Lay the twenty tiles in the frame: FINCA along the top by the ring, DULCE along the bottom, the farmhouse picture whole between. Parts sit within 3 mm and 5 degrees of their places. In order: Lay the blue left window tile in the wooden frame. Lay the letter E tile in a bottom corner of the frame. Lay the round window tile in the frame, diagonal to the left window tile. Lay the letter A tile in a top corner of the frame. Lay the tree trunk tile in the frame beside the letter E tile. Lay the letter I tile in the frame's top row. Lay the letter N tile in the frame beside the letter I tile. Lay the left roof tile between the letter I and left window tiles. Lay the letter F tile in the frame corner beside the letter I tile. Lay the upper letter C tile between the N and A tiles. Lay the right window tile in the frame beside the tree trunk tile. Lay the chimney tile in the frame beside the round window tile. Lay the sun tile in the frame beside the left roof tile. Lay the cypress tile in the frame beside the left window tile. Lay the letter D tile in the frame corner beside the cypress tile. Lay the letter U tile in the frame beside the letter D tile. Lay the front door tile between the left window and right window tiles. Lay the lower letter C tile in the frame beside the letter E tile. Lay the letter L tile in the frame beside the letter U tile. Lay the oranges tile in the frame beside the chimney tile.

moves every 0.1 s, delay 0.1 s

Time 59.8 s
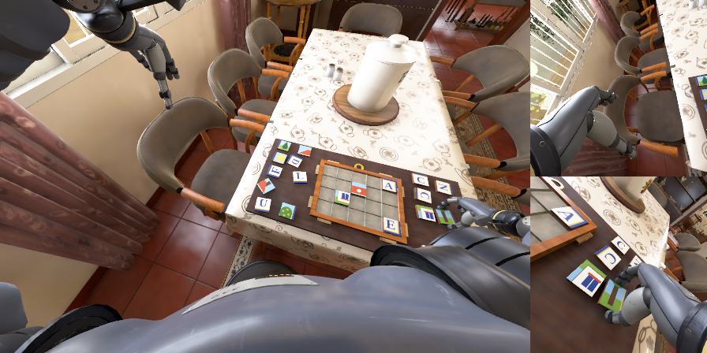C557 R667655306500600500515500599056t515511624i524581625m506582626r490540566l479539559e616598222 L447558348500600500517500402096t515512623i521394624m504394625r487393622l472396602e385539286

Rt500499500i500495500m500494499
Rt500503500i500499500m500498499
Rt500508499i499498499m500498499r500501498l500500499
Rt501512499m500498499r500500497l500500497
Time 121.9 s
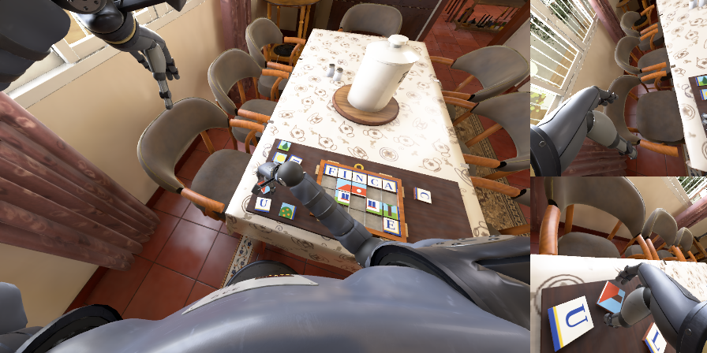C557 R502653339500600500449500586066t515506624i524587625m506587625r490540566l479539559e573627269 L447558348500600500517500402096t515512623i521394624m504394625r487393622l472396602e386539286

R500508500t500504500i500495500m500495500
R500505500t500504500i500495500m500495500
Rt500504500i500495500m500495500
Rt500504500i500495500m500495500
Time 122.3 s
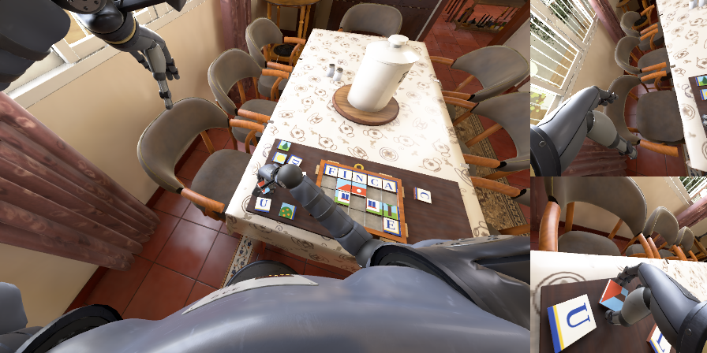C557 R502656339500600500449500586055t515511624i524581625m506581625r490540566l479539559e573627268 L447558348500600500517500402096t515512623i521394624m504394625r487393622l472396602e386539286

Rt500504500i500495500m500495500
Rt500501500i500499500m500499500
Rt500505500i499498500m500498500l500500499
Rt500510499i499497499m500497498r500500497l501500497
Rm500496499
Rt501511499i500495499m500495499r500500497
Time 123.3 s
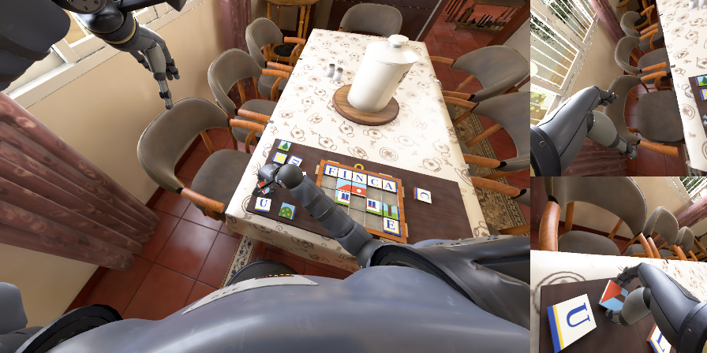C557 R502656339500600500449500586051t515513624i524578626m506579625r490540561l479540554e573627267 L447558348500600500517500402096t515512623i521394624m504394625r487393622l472396602e386539286

R500494500
R501489500
R508487499501497500500r499501498l500501498
R519489498501495500500
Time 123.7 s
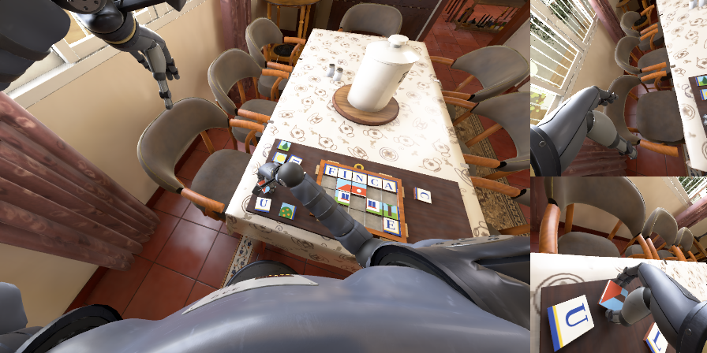C557 R502653339500600500449500586051t515513624i524578626m506579625r491540558l479540553e573627268 L447558348500600500517500402096t515512623i521394624m504394625r487393622l472396602e386539286

R532491497501493501500
R542492496501491501500
R549492496501491501500r500502499l500501499
R552492495501491501500
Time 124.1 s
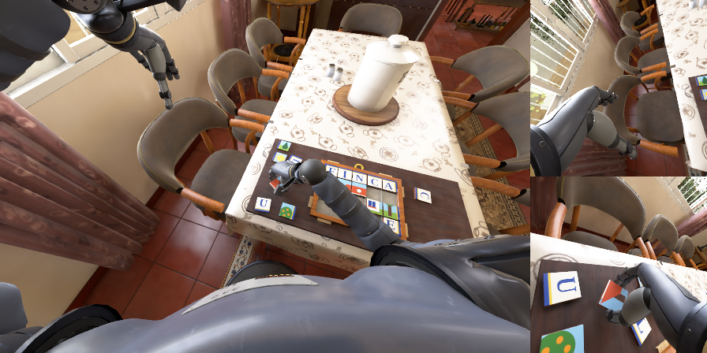C557 R517649338499600502439498579051t515513624i524578626m506579625r490541557l479541551e587623266 L447558348500600500517500402096t515512623i521394624m504394625r487393622l472396602e386539286

R553493495501490501500e552470484
R553494495501490501500
R553495495500491501500
R553496495500491501500
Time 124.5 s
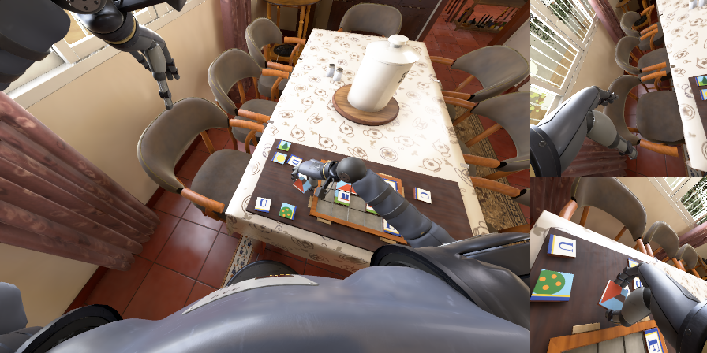C557 R540646336497600503429496570051t515513624i524578626m506579625r490542556l478542550e609610260 L447558348500600500517500402096t515512623i521394624m504394625r487393622l472396602e386539286

R553497495501491501500e538455484
R553498495501491501500e532456484
R553500495500490501500e524461486
R553501495500490501500e516470486
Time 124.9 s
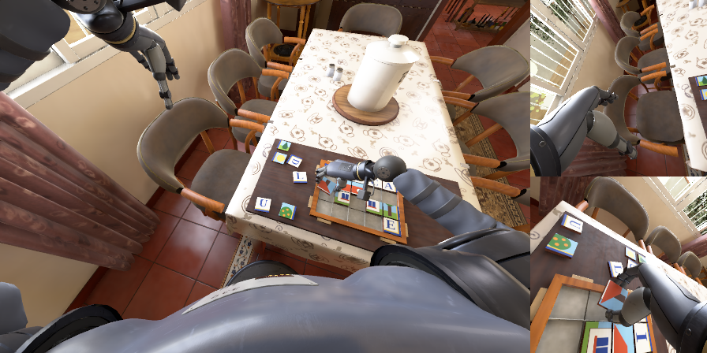C557 R562645333495600504420494560051t515513624i524578626m506579625r490542556l478542550e626591253 L447558348500600500517500402096t515512623i521394624m504394625r487393622l472396602e385539286

R553502495501491502500e509483484
R553502495501491501500e503495485
R553503495500490501500e500500490
R552504495500490501500
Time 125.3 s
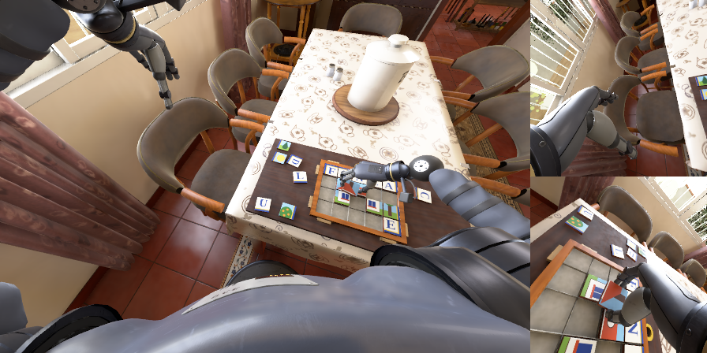C557 R582645332493600505414492550051t515513624i524578626m506579625r490542556l478542550e630583246 L447558348500600500517500402096t515512623i521394624m504394625r487393622l472396602e386539286

R548506495500490501500
R542506496500490501500
R531505497500492501500
R520504498500495500500
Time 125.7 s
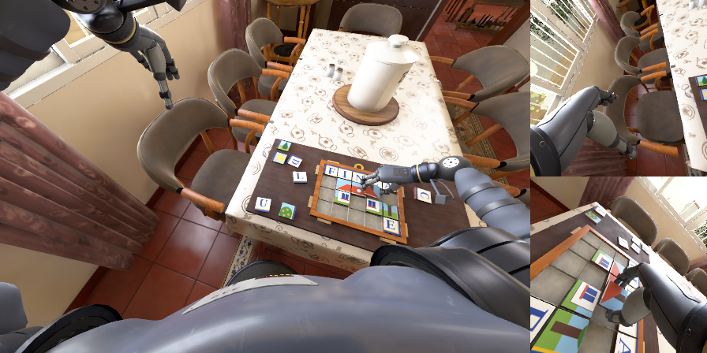C557 R605648329490599504407489535051t515513624i524578626m506579625r490542556l478542550e629584246 L447558348500600500517500402096t515512623i521394624m504394625r487393622l472396602e385539286

R509503499
R503503499500499499500
R500502500
hold
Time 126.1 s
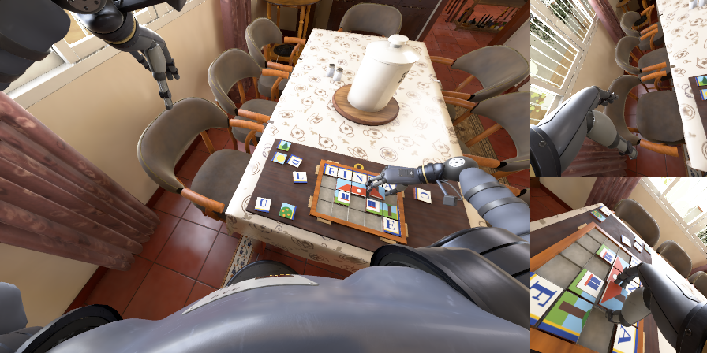C557 R609649329490599504406489532051t515513624i524578626m506579625r490542556l478542550e629584248 L447558348500600500517500402096t515512623i521394624m504394625r487393622l472396602e386539286

hold
hold
R499503500
R498506499500501500500
R498506499
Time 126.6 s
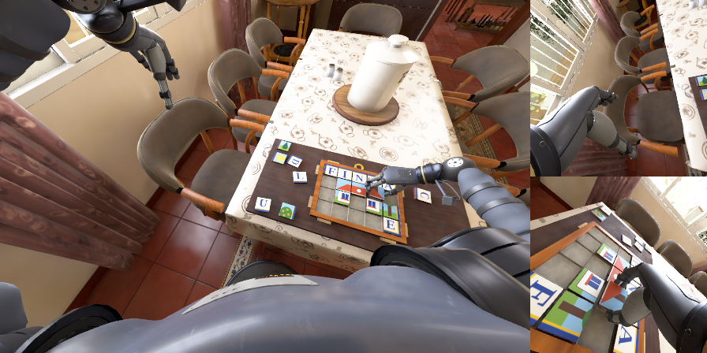C557 R608650329490599504406489532051t515513624i524578626m506579625r490542556l478542550e629585248 L447558348500600500517500402096t515512623i521394624m504394625r487393622l472396602e386539286

R499504499
R500502500
hold
R500500500
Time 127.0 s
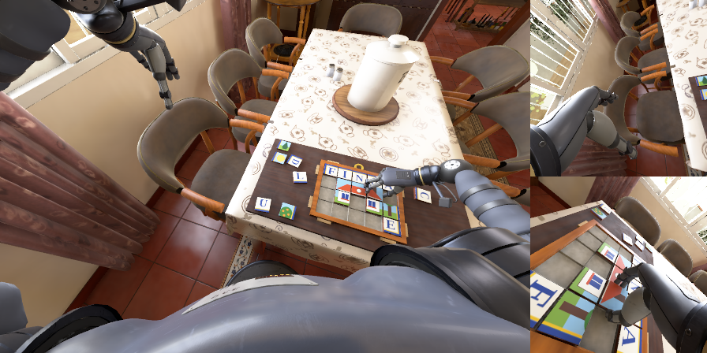C557 R608652329490599504406489533051t515513624i524578626m506579625r490542556l478542550e629586248 L447558348500600500517500402096t515512623i521394624m504394625r487393622l472396602e385539286

hold
Rt500507499i500496499m500496499
R500500500t500502500i500499500m500499500
R500501500t500499500i500501500m500501500
Rt500498500i500503500m500503500
Rt500497500i500504500m500504500
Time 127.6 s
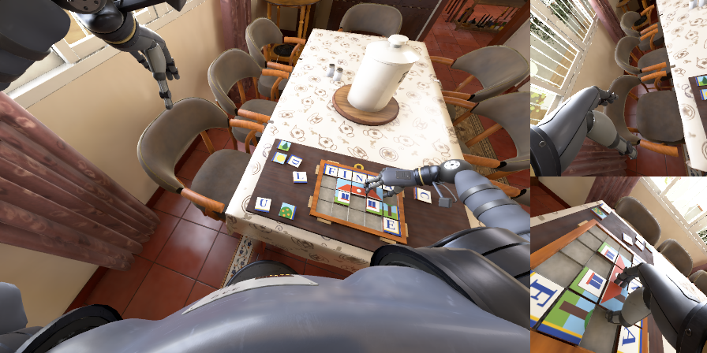C557 R608652329490599504406489533053t515511624i524579626m507579625r490542556l478542550e629586248 L447558348500600500517500402096t515512623i521394624m504394625r487393622l472396602e386539286

R500499500t500496500i500505500m500505500
R500496500t500493500i500509500m500511500r500500503l500499503
R500492500t500495500m500509500r500499504
R498489500500501500500m500505500r500498507l501498506e504492499
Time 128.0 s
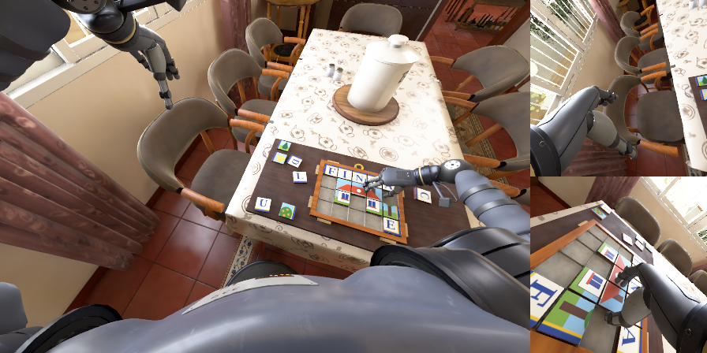C557 R608651329490599504406489533063t515507624i524585626m507585625r490542556l478541551e629586248 L447558348500600500517500402096t515512623i521394624m504394625r487393622l472396602e385539286

R493489503500505500500r500500504l500499503
R486491507500510500500r500500504
R476493512499515499500r500500502l500500502
R468493516499518499500r500500502
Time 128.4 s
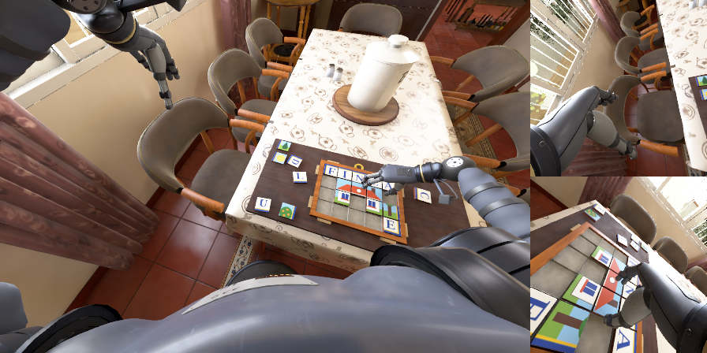C557 R606648330490599504408489538071t515504624i524589625m507590625r490541562l478540556e630584246 L447558348500600500517500402096t515512623i521394624m504394625r487393622l472396602e385539286

R462494518500519499500t500501500r500500502
R459494520500520499500l500500502
R458495521499520499500r500499501
R459496521499520499500r500499501
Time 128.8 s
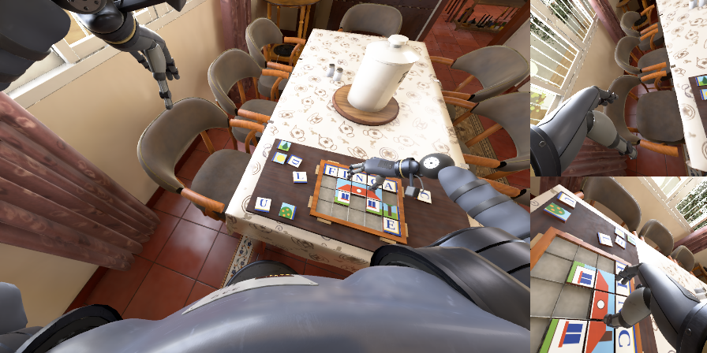C557 R590645338494600505423492563071t515504624i524589625m507590625r490541565l478540558e631582248 L447558348500600500517500402096t515512623i521394624m504394625r487393622l472396602e386539286

R459498520500519499500l501500501
R458498521500519500500e482534518
R458499521499520500500e470551517
R459500521499521499500
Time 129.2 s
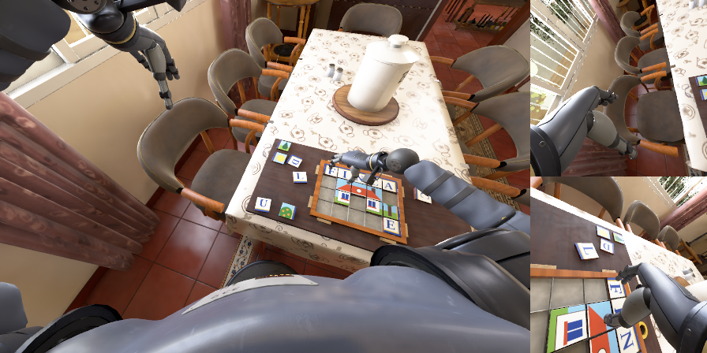C557 R573644347496600505444494582070t515504624i524589625m507590625r490540566l479539559e628586257 L447558348500600500517500402096t515512623i521394624m504394625r487393622l472396602e386539286

R459501522499521499500
R458502522500520499500
R459503521500520499500
R459504521499520500500
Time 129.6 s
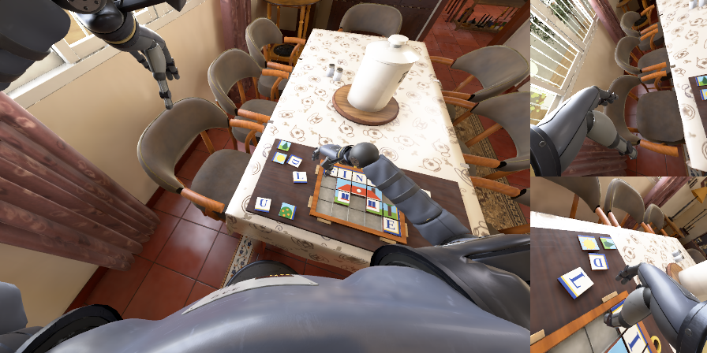C557 R555644356499600504471496596070t515504624i524589625m507590625r490540566l479539560e610608267 L447558348500600500517500402096t515512623i521394624m504394625r487393622l472396602e386539286

R459506521499520500500
R459507521499519499500
R459507521499519499500
R460507520499519500500
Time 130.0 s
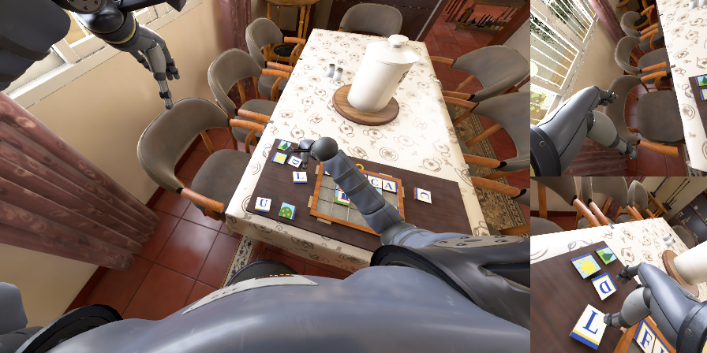C557 R537647365500600502500498600070t515504624i524589625m507590625r490540566l479539560e586619278 L447558348500600500517500402096t515512623i521394624m504394625r487393622l472396602e386539286

R462508518499519500500
R467508516499519500500e457497522
R476507512500515500500e472493519
R485505508500510500500e484493514
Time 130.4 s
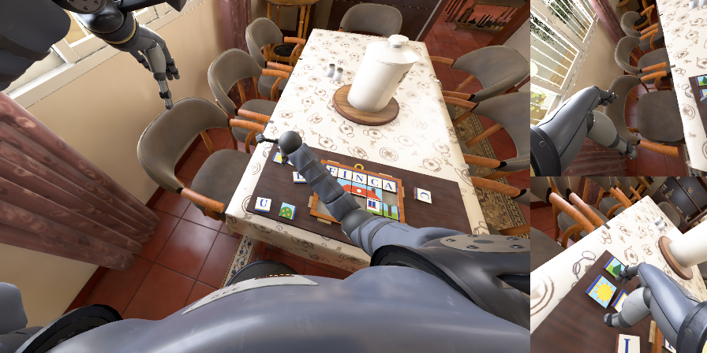C557 R521650373500600500528500596070t515504624i524589625m507590625r490540566l479540560e564621288 L447558348500600500517500402096t515512623i521394624m504394625r487393622l472396602e386539286

R493503504500505500500e494495509
R498502501500502500500e502497505
hold
hold
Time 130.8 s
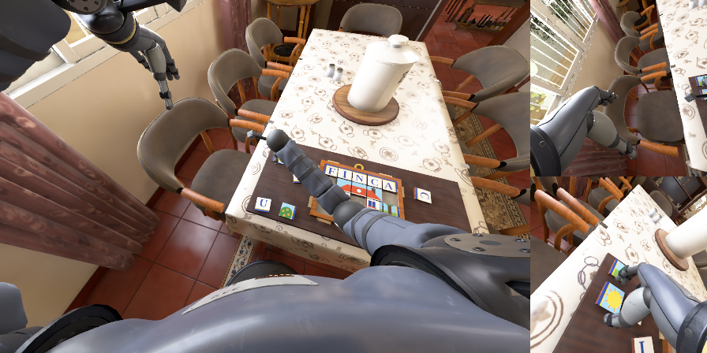C557 R517652376500600500537500593070t515504624i524589625m507590625r490540566l479540560e561618292 L447558348500600500517500402096t515512623i521394624m504394625r487393622l472396602e386539286

hold
R501501500t500502500i499499500m500499500
R501502500t500507500i499497500m500497500r500500499l500500499
R501505500t500502500i499500500m500499500r500500499l500499500e503499501
R501507500t500506500i500497500m500497500l500500499e505498502
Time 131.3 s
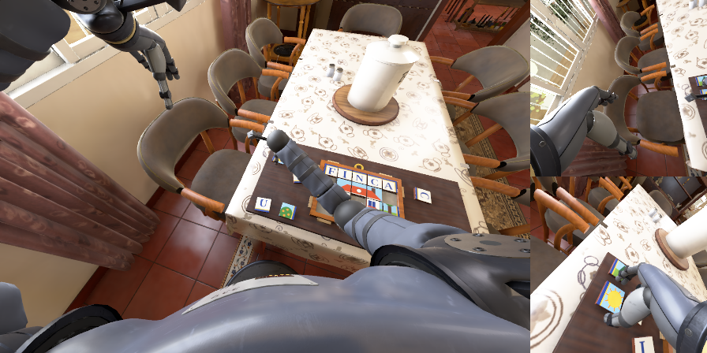C557 R517652375500600500537500593068t515506624i524589625m507589625r490540566l479540559e561618292 L447558348500600500517500402096t515512623i521394624m504394625r487393622l472396602e386539286

R501507500t500499500r500500501l500500501e506498503
R500507500t500504500i500498500r500501500l501500500e505498503
Rt500498500i500499500r500500501l500500501e503498502
hold
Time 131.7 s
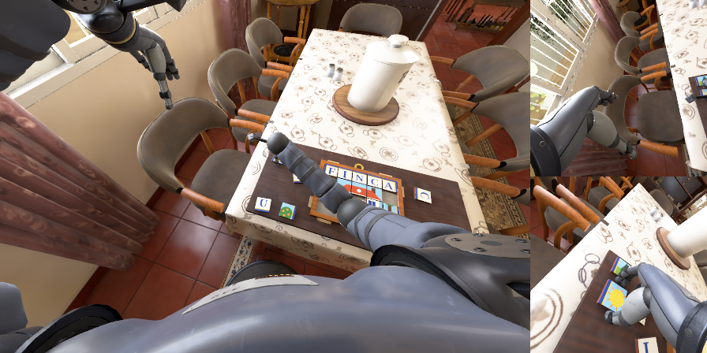C557 R518655376500600500537500593062t515509624i523586625m507586625r490540566l479539559e563618293 L447558348500600500517500402096t515512623i521394624m504394625r487393622l472396602e386539286

hold
hold
Rt500504500i500496500m500496500
Rt500505500i500495500m500495500
Rm500495500
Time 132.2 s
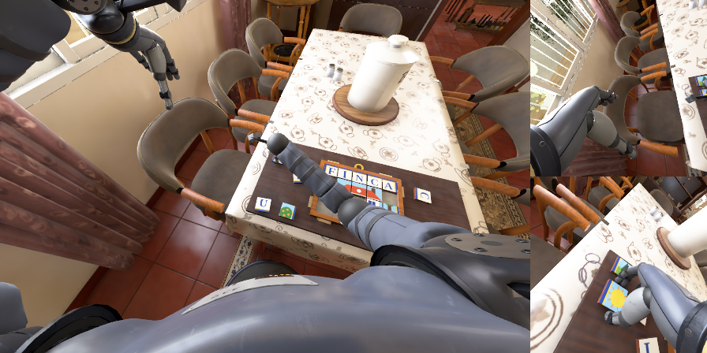C557 R518656376500600500537500593060t515510624i523584625m506584625r490540566l478539560e563617293 L447558348500600500517500402096t515512623i521394624m504394625r487393622l472396602e386539286

Rt500504500i500495500m500495500
Rt500504500i500495500m500495500
Rt500499500i500495500m500499500
Rt500504500i500499500m500499500r500500499l500500499
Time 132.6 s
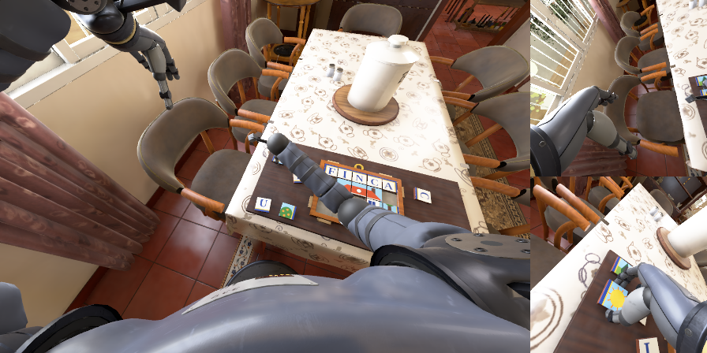C557 R518656376500600500537500593052t515512624i524579626m506580626r490540566l478539560e563617293 L447558348500600500517500402096t515512623i521394624m504394625r487393622l472396602e386539286

Rt500509499i500498499m500497499r500500497l501500497
Rt501512499m500496499
Ri500496500m500495499r500500497
Ri500495500m500494499r500500497l501500497
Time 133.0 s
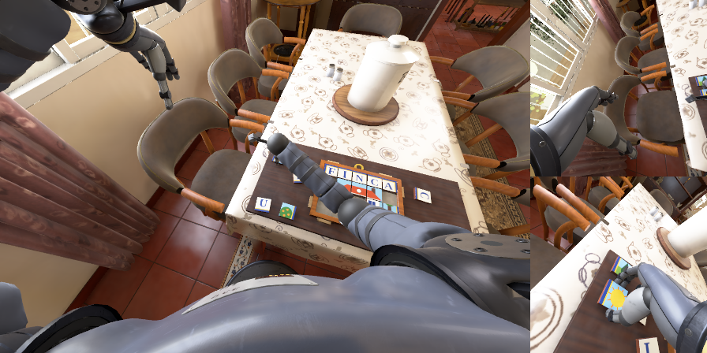C557 R518656376500600500537500593051t515514624i524580625m507580625r490540564l479539557e564617293 L447558348500600500517500402096t515512623i521394624m504394625r487393622l472396602e386539286

Rr500500497
Rr500500497
R500499500r500500497l500500498
R500494500
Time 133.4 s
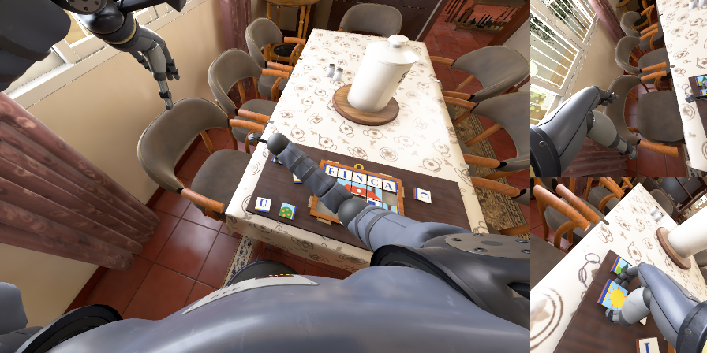C557 R518656376500600500537500593051t515514624i524579625m507579625r490540561l479539555e563617293 L447558348500600500517500402096t515512623i521394624m504394625r487393622l472396602e386539286

R501488499r500501497l500500498
R507486495
R515486490501500500500
R525487483502499499500r499501499l500501499
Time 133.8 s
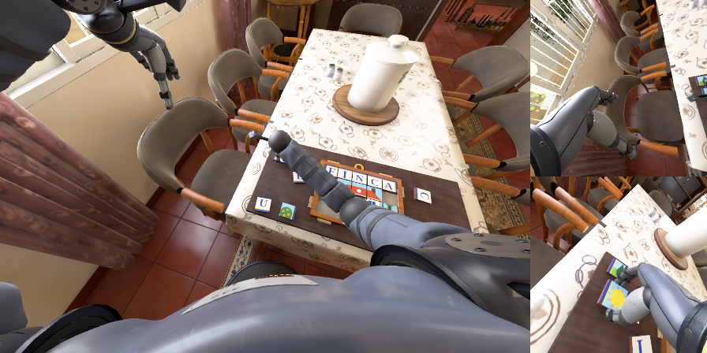C557 R520651374500600500537500593051t515514624i524579625m507579625r491541558l479539552e565617293 L447558348500600500517500402096t515512623i521394624m504394625r487393622l472396602e386539286

R533487478502499499500
R539489474502499499500
R541492472502499499500r500501499l500501499e545499474
R542495471502499499500
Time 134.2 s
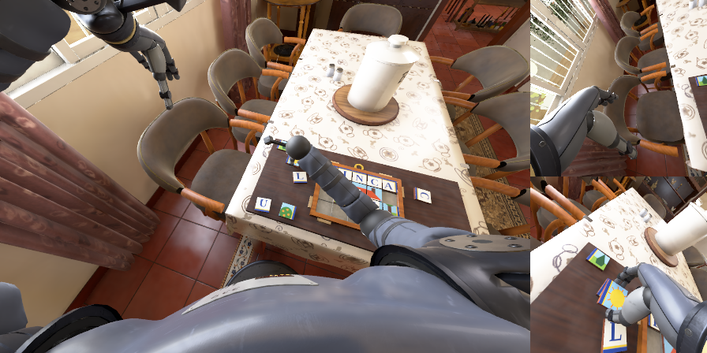C557 R534646365501600504536496593051t515514624i524579625m507579625r490541557l479540552e578619285 L447558348500600500517500402096t515512623i521394624m504394625r487393622l472396602e386539286

R543497472502499499500
R542500472502498499500
R542503472502498499500
R539506474502499499500
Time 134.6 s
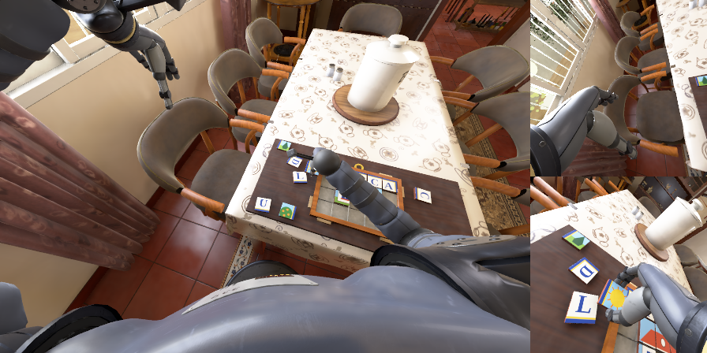C557 R552645353502600508534492594051t515514624i524579625m507579625r490542556l478541551e597616272 L447558348500600500517500402096t515512623i521394624m504394625r487393622l472396602e386539286

R534507477502499499500
R525507483
R516506489e517487486
R507505495
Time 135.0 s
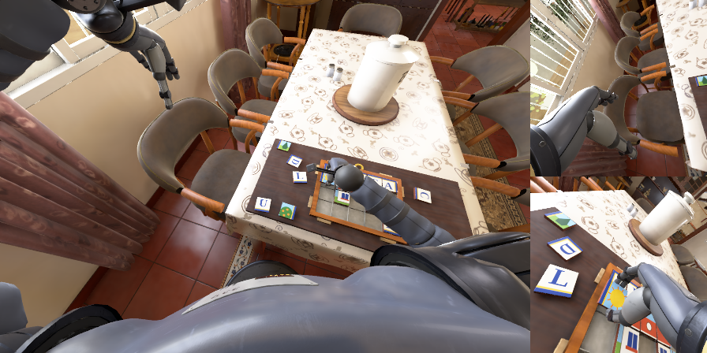C557 R565648344503599510532490594051t515514624i524579625m507579625r490542556l478541551e611608258 L447558348500600500517500402096t515512623i521394624m504394625r487393622l472396602e385539286

R502504499500500499500
hold
hold
hold
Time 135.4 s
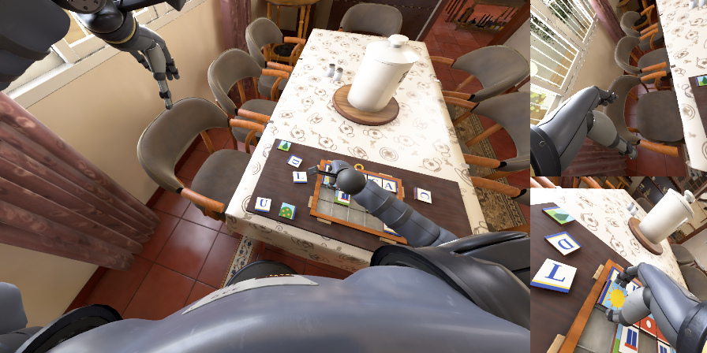C557 R566649343504599510532489594051t515514624i524579625m507579625r490542556l478541551e613607256 L447558348500600500517500402096t515512623i521394624m504394625r487393622l472396602e386539286

R501503500
R501505500
R501506500
R500504500
R500502499
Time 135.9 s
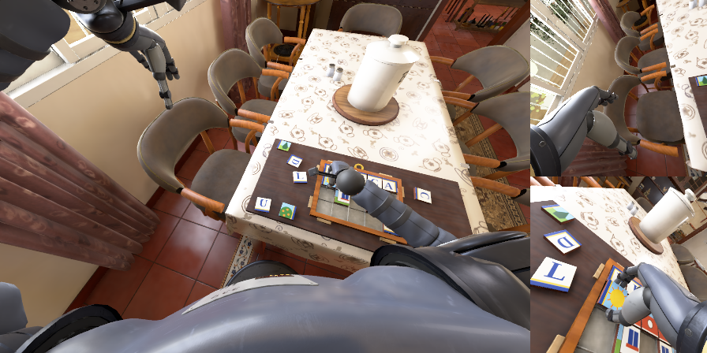C557 R566651343504599510532489594051t515514624i524579625m507579625r490542556l478541551e613607256 L447558348500600500517500402096t515512623i521394624m504394625r487393622l472396602e386539286

R500501499
R500500500
hold
R500500500t501507499i499496499m500496499r500501500
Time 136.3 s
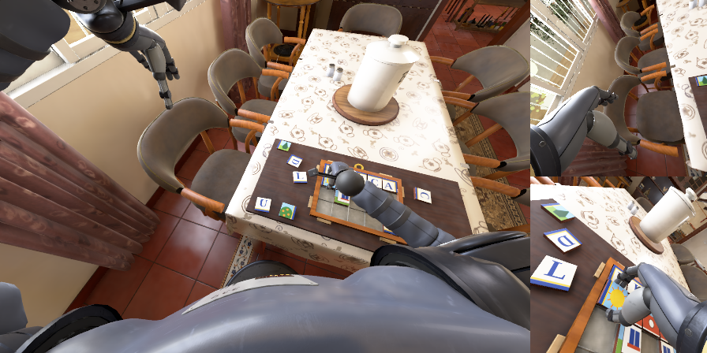C557 R566652343504599510532489594051t515514624i524579625m507579625r490542556l478541551e613607256 L447558348500600500517500402096t515512623i521394624m504394625r487393622l472396602e386539286

R500501500t500502500i500499500m500499500
Rt500499500i500501500m500501500r500499500
Rt500498500i500503500m500503500r500499500
Rt500497500i500504500m500504500
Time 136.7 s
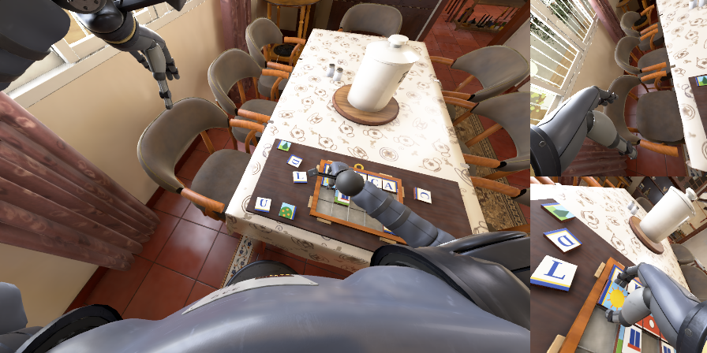C557 R566652343504599510532489594053t516512624i524580625m507580625r490542556l478541551e613607256 L447558348500600500517500402096t515512623i521394624m504394625r487393622l472396602e386539286

R500499500t500496500i500505500m500505500
R500496500t500493500i500507500m500508500r500500503l500500503
R500492500i500506500r500499503l500499503
R499488501r500499507l501498506
